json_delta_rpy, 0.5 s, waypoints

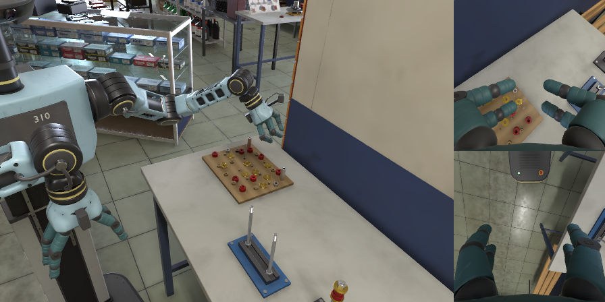R 411 -8 292, 0 0 -100, 0 100 0, 112, tips 19 -66 131, 19 66 131, -19 66 131, -19 -66 131. L 346 642 246, 55 31 -78, 57 -82 8, 35, tips 19 25 110, 19 -25 110, -19 -25 110, -19 25 110. Base. Camera 883 -94 802, -60 57 -57, 67 74 3

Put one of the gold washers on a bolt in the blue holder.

{"right": {"position": {"x": 0.7, "y": -0.3, "z": -0.3}}, "left": {"position": {"x": -68.5, "y": 48.2, "z": -15.2}, "rotation": {"roll": 4.6, "pitch": 1.8, "yaw": 11.1}, "thumb": {"thumb_x": 0.0, "thumb_y": 0.1, "thumb_z": -0.2}, "index": {"index_x": 0.0, "index_y": 0.2, "index_z": -0.1}, "middle": {"middle_x": 0.0, "middle_y": 0.2, "middle_z": -0.1}, "ring": {"ring_x": 0.0, "ring_y": -0.2, "ring_z": -0.1}}, "base": {"forward": 0.1, "left": 0.0, "turn_left": 0.0}}
